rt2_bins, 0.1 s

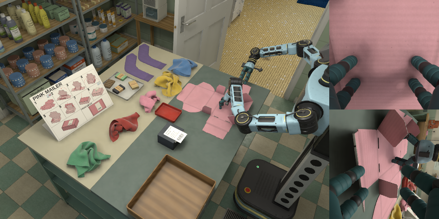R 476 -232 88, -2 88 -47, -1 47 88, 49, tips 18 -34 131, 19 31 131, -19 31 131, -19 -32 131. L 471 12 17, 0 0 -100, 100 2 0, 73, tips 19 45 131, 19 -45 131, -19 -44 131, -19 45 131. Base. Camera 211 1220 1233, 36 -58 -73, -84 -54 1

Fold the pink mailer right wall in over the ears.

0 128 133 130 122 128 128 123 128 127 128 128 129 128 128 130 128 128 127 128 128 128 128 128 128 128 84 128 128 128 128 128 128 128 128 128 128 128 128 128 128 128
